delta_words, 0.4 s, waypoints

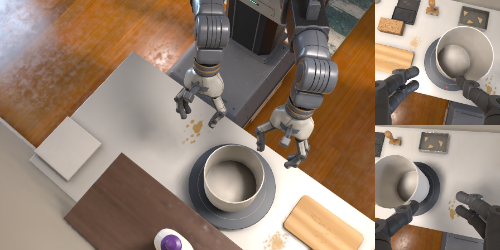R -13 913 364, -13 90 -41, -89 8 46, 55, tips 0 -37 146, 12 36 147, -12 35 146. L 170 912 266, -19 91 -36, -88 0 47, 56, tips 0 37 146, 12 -35 147, -12 -36 147. Camera 1177, -4 94 35, 100 5 0

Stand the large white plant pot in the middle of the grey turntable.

R left 7 up 6 away 31 tipaway 0 open 1t500500500i500500500m500500500 L right 13 up 7 away 26 tipaway 0 open 1t500500500i500500500m500501500
